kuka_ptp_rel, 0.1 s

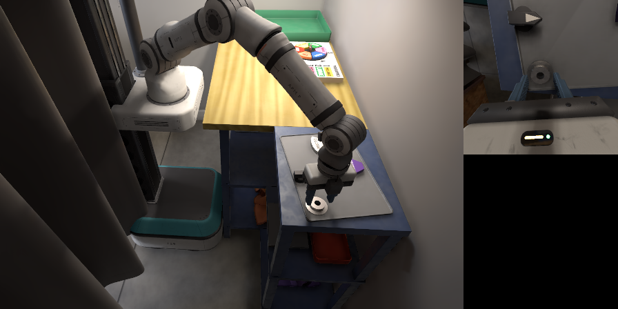R joints 42 53 66 0 61 -143, 567 -460 900, 0 0 -100, 98 19 0, 48. Torso joints 491. Base. Camera 365 -912 1517, -5 70 -72, 100 6 0

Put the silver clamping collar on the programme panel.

PTP_REL {A1 -0.01, A2 0.33, A3 -0.01, A4 0.00, A5 -0.32, A6 0.01}
